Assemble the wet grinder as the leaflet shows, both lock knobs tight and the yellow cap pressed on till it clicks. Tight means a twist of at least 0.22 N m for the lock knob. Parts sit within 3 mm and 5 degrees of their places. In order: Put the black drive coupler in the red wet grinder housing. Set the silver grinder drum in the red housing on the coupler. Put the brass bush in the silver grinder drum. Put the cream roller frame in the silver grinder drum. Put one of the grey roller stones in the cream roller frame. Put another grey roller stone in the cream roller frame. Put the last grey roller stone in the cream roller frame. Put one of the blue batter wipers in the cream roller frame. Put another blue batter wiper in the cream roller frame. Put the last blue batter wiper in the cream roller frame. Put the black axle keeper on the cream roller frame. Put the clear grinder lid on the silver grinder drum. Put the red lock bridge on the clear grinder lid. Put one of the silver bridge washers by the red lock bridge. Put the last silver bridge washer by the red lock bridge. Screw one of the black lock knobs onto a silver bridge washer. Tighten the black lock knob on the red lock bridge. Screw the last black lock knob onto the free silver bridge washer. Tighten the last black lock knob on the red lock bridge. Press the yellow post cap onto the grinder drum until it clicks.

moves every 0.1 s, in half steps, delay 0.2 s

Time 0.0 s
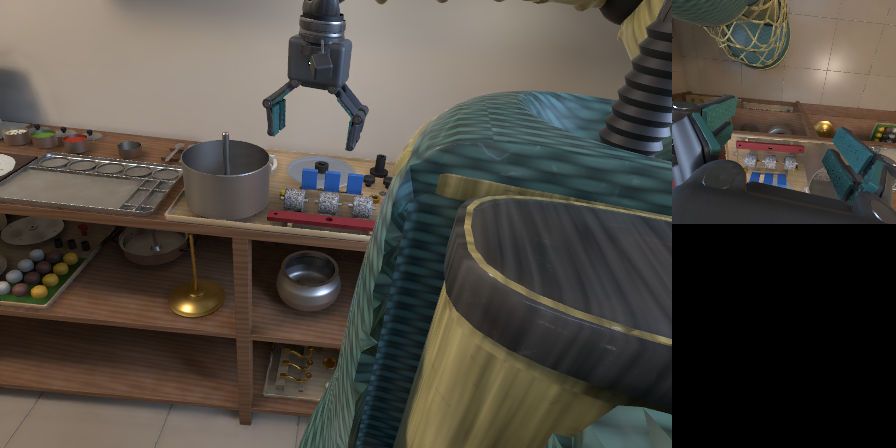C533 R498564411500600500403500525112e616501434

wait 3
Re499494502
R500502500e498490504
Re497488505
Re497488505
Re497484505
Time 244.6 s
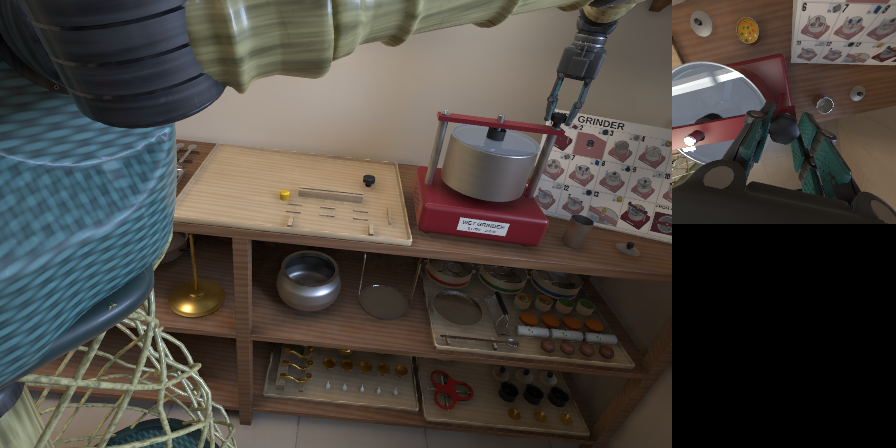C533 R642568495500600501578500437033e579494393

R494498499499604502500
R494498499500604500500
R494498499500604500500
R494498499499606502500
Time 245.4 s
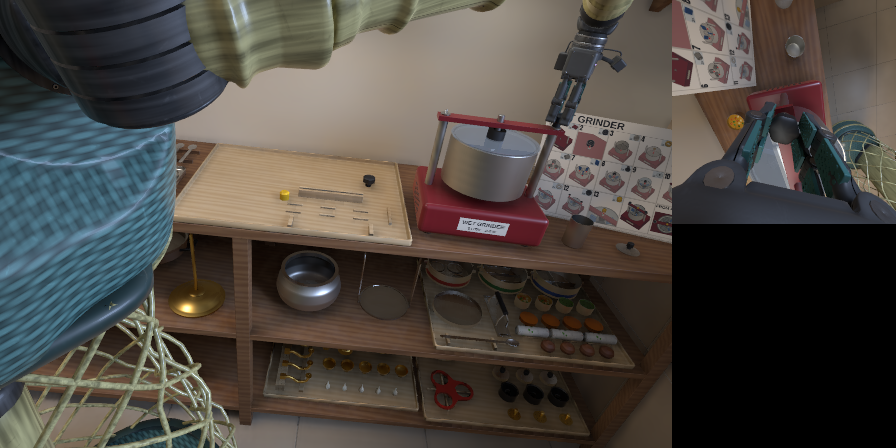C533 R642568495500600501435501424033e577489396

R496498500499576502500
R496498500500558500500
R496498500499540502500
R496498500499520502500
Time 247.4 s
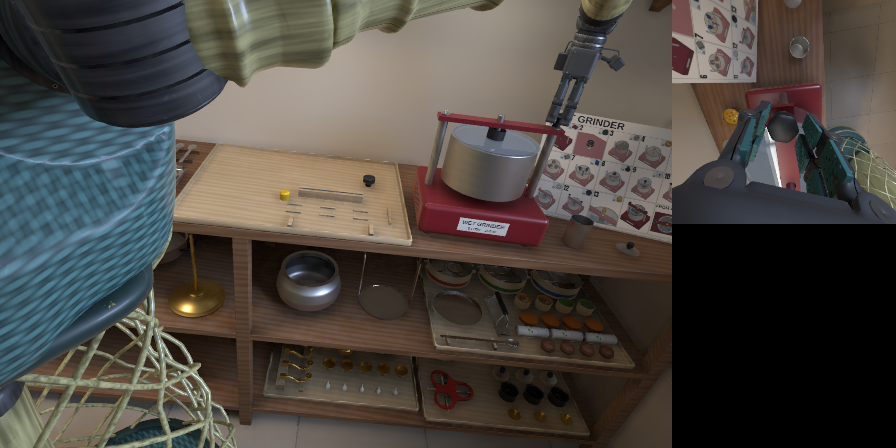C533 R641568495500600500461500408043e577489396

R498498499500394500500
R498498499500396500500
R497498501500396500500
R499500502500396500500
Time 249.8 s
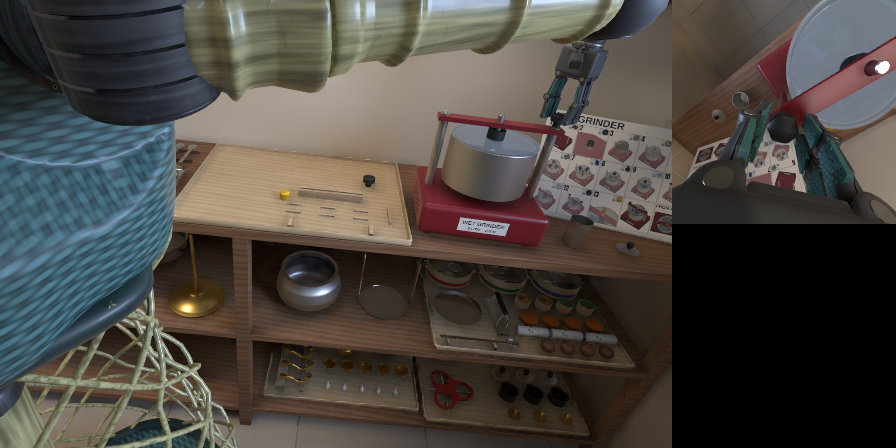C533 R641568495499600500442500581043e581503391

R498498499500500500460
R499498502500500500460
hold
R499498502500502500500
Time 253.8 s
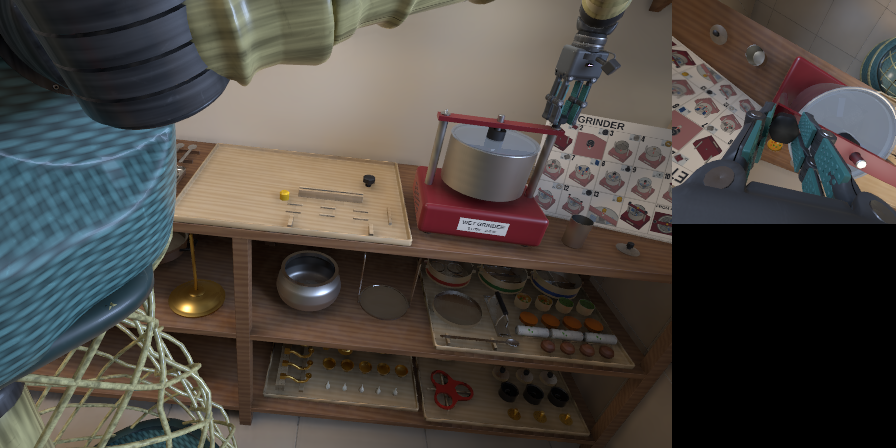C533 R641568495500600501401500489033e575486397

R501498498
R501498498500494500500
R501498498500472500500
R498500499500448500500
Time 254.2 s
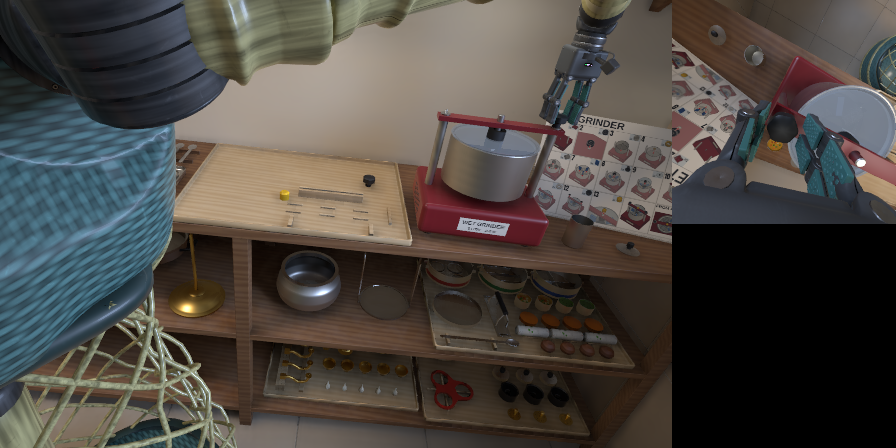C533 R641568495500600500401500490045e575486397

R497500501500428500500
R496500503500414500500
R498498504500408500500
R499500502500408500500
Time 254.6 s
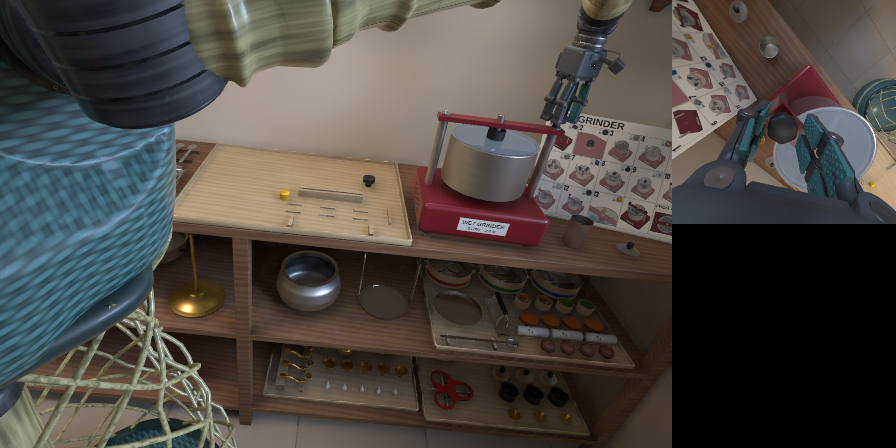C533 R641568495500600500414500449045e576488396

R497498501500408500500
R497498501500408500500
R498498499502408501500
R498500499502408501500
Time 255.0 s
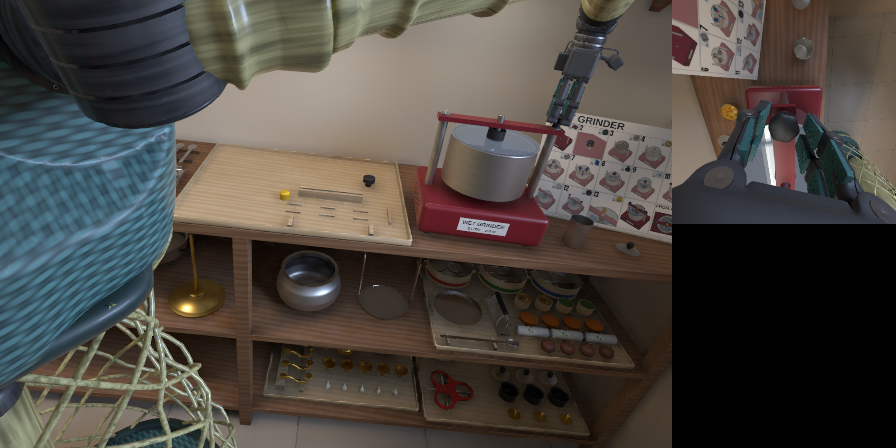C533 R641568495500600500467500405045e577490395

R498500499500408500500
R500500500500408500500
R499498502500408500500
R497498501501410498500
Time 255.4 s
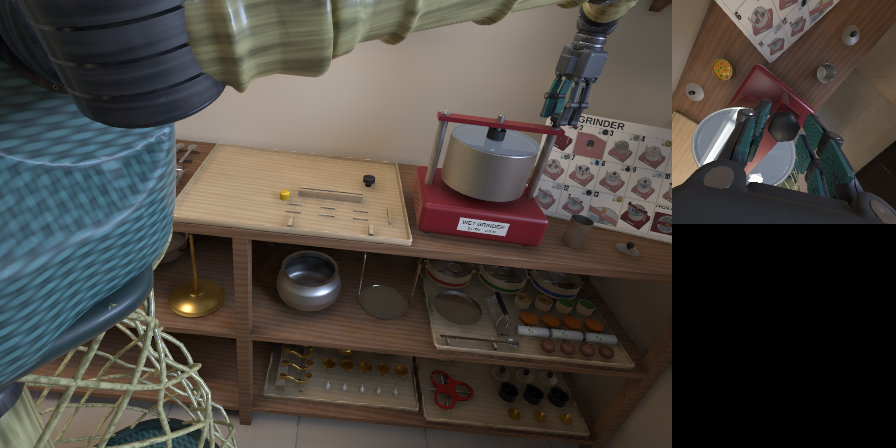C533 R641568495500600500536500407045e578493394

R497498501500418500500
R498500499500428500500
R499500502500442500500
R500500500500460500500
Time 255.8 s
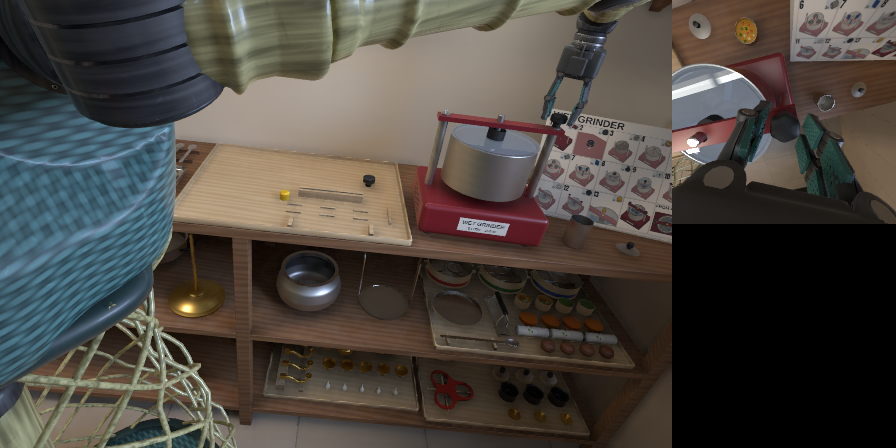C533 R641568495500600500585500447045e579495393

R498498499500480500500
hold
hold
R499498502
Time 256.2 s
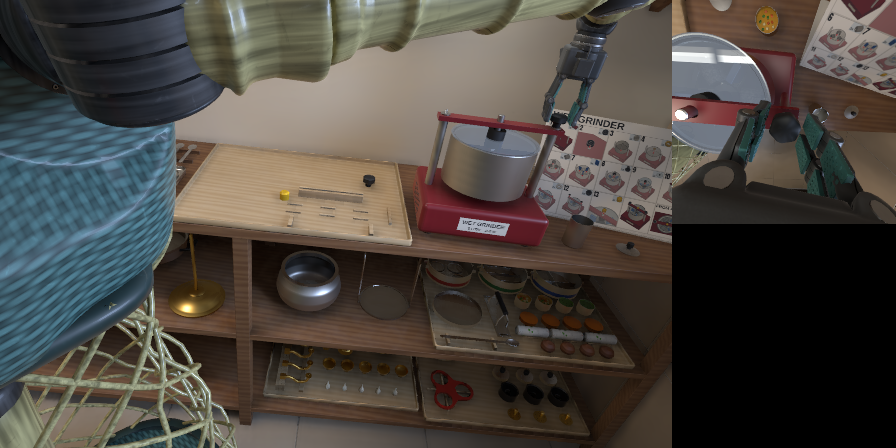C533 R641568495500600500596500470045e580496393

R499494502
R497480501
R490462502500496500500
R477446506500490500500
R459446516500484500500
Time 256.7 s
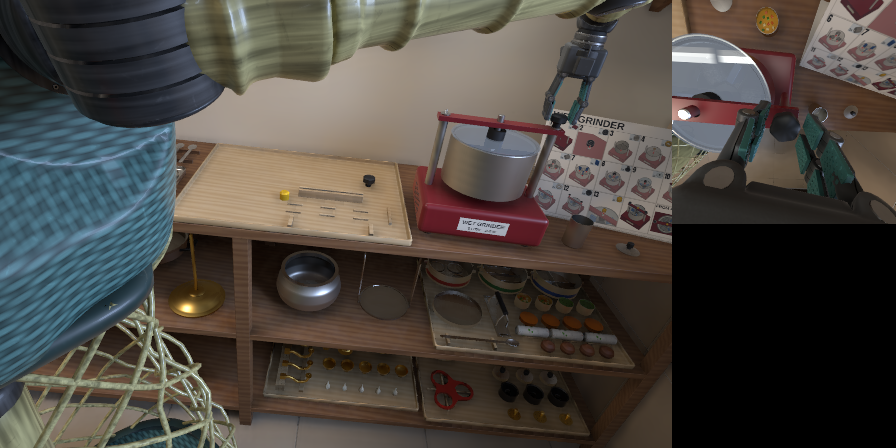C533 R641566495500600500595500470045e579495393

R438466523500474500500
R422490528500466500500
R416504530500464500500
R415506532499464502505
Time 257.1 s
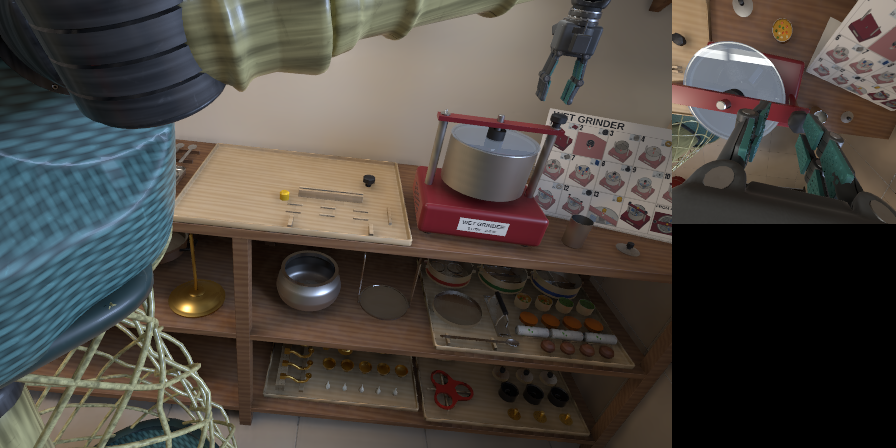C533 R633556498500600500598500482045e579489391

R414508531499464502500
R413508533500464500500
R413508533500462500500
R413508533499462502500
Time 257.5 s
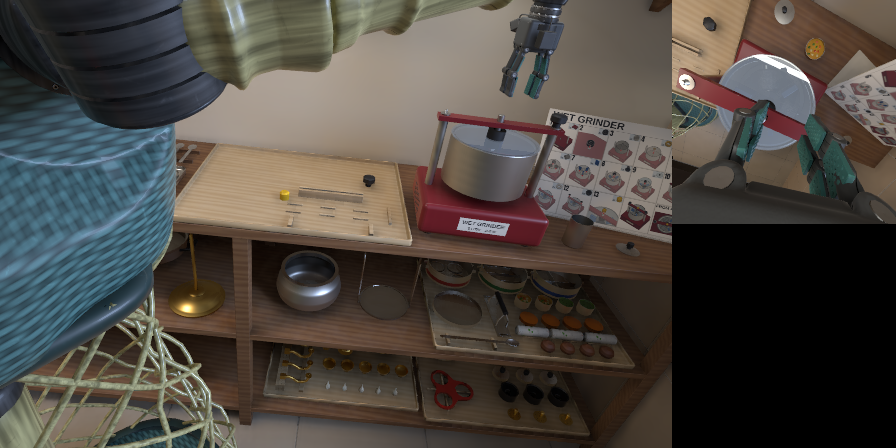C533 R615558505500600500599500510050e578487391

R415512532499464502500
R418518531500464500500
R422524528500462500500
R424528528501462503500
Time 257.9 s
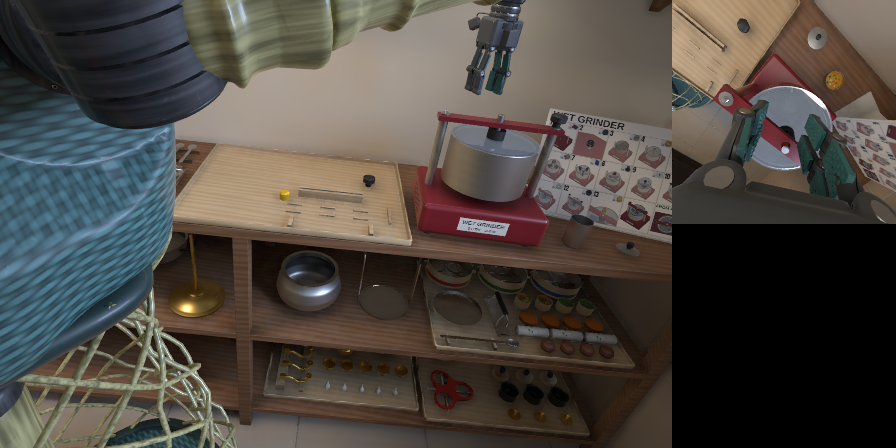C533 R596560513501600500593500537050e576486395

R427534527501464503500
R430540526500464500500
R432546525500464500500
R435552524500464500500
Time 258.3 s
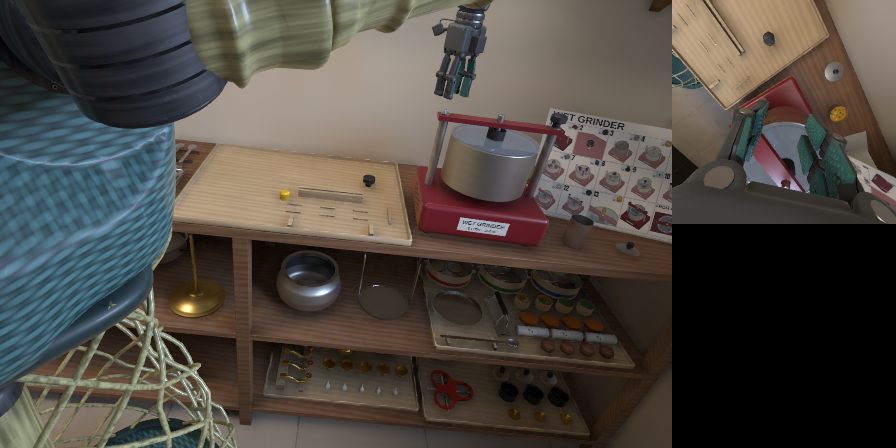C533 R580566519500600500579500562050e574488401

R439558524499464502500
R440564522501462503500
R443568521502462501500
R444568519500464500500
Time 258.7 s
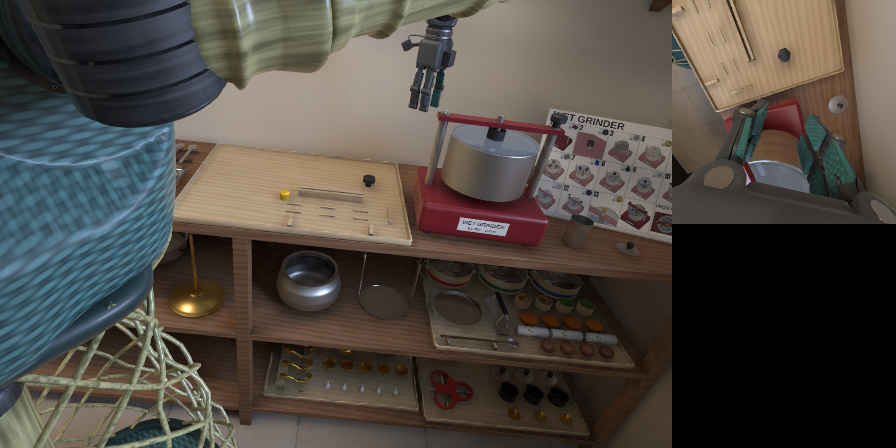C533 R565578524500600499558500581050e572493408

R444568519500464500500
R446572520502464501500
R447580521502466501500
R452586517500468500500
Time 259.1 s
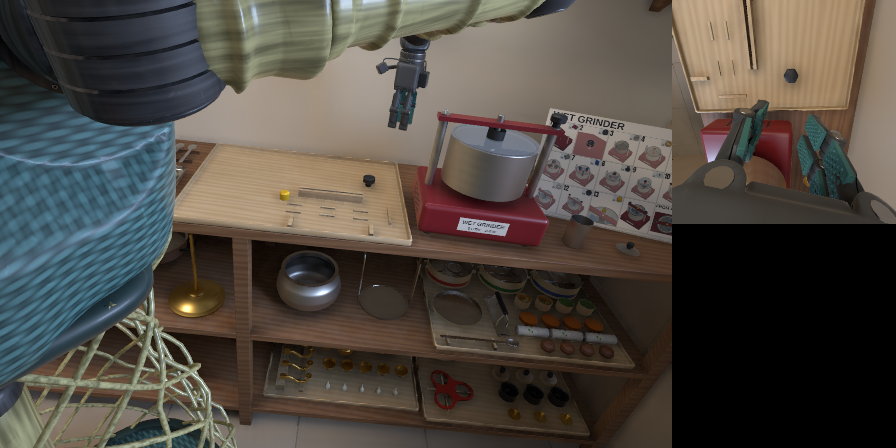C533 R553593529500600499533501594050e569501415

R460590514500474500500
R473586509500482500500
R484576506502490501500
R490558502502494501500
